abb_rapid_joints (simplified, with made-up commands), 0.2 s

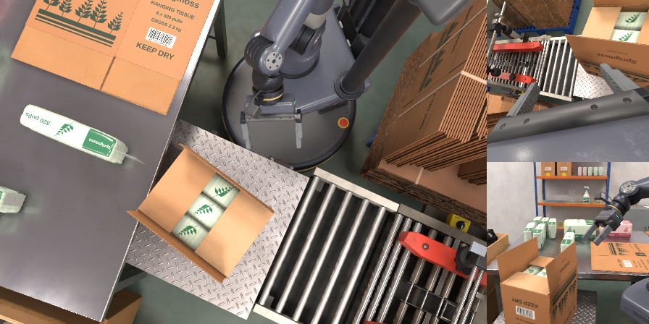R joints -37 -15 124 45 43 126, 236 268 1099, 13 70 -70, 92 -35 -18, 110. Torso joints 497. Camera 374 433 2181, -5 -13 -99, -94 34 0
MoveAbsJ [-37.0,-14.8,124.5,45.1,43.0,125.8], v10, fine, tool0;
g_MoveTo 110.0;
Set_torso [497.2];

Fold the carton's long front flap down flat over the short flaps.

MoveAbsJ [-37.3,-9.1,124.0,36.1,36.2,134.8], v300, fine, tool0;
